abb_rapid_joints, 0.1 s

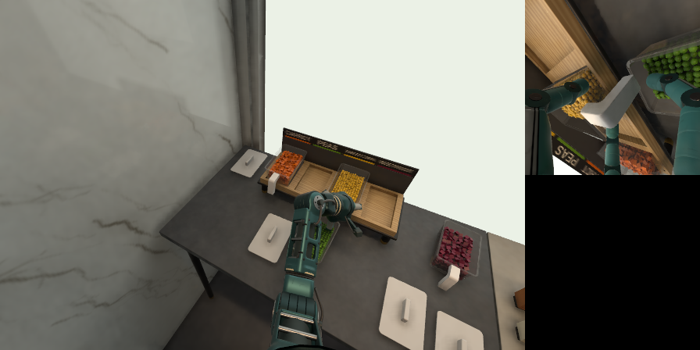R joints -16 26 84 -52 -71 -90, 662 56 992, 58 -1 -81, -38 88 -28, 77, tips 0 -42 152, 48 28 152, -37 22 152. Torso joints 763. Base. Camera 101 40 1661, 62 35 -71, 49 -87 0
MoveAbsJ [-16.1,25.8,83.7,-51.9,-71.1,-89.7], vmax, fine, tool0;
g_MoveTo 77.3;
Set_thumb [0.0,-42.0,152.4];
Set_index [48.3,27.9,152.4];
Set_middle [-37.3,21.5,152.2];
Set_torso [763.2];
Set_base [0.0,0.0,0.0];

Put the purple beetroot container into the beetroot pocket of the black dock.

MoveAbsJ [-16.1,25.7,84.2,-51.8,-71.4,-90.1], vmax, fine, tool0;
g_MoveTo 77.6;
Set_thumb [0.0,-43.2,152.4];
Set_index [46.1,26.7,152.3];
Set_middle [-38.6,22.4,151.6];
